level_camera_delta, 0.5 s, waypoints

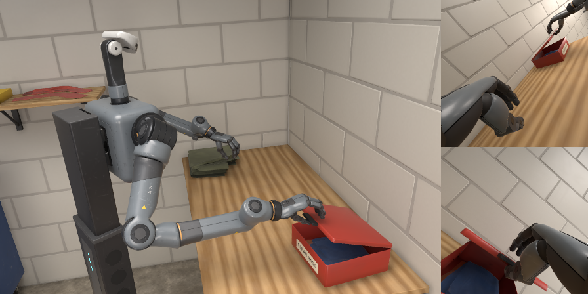R 263 650 967, 67 73 14, 71 -69 15, 30, tips 17 23 123, 26 70 125, 6 70 124, -15 70 121. L 7 659 1526, 32 94 -14, -87 35 35, 25, tips 17 -26 123, 25 -67 124, 6 -67 124, -14 -67 121. Base. Camera 844, -2 37 93, 100 6 0

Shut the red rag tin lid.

R490545495500500500499t500502500i500500500m500500500r500500500 L500499500500501500501t500500500i500500500m500500500r500499501 B500500500
